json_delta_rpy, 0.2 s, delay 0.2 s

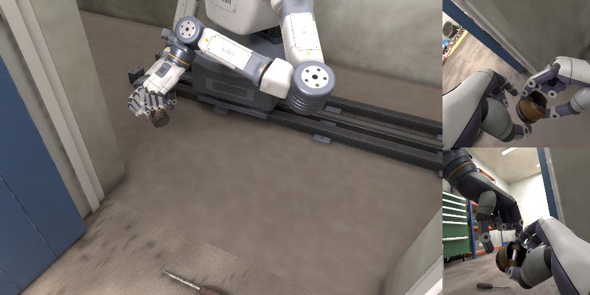R 483 191 222, -1 97 -24, 66 19 73, 20, tips 12 22 123, 16 70 125, 6 45 63, -10 43 56, -22 42 51. L 481 215 248, 5 3 -100, -100 -8 -6, 36, tips 15 -11 125, 15 -82 126, 6 -44 73, -10 -40 65, -21 -39 58. Base. Camera 744 891 746, -42 -61 -67, -82 57 1

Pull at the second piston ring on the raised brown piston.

{"right": {"grip": 0.05}, "left": {"position": {"x": 1.2, "y": -2.3, "z": -4.5}, "rotation": {"roll": -1.8, "pitch": -0.4, "yaw": -1.2}, "grip": 0.46, "thumb": {"thumb_x": -0.4, "thumb_y": 9.1, "thumb_z": 0.5}, "index": {"index_x": -0.4, "index_y": -8.9, "index_z": 0.5}, "ring": {"ring_x": -0.2, "ring_y": 0.0, "ring_z": 1.0}}}
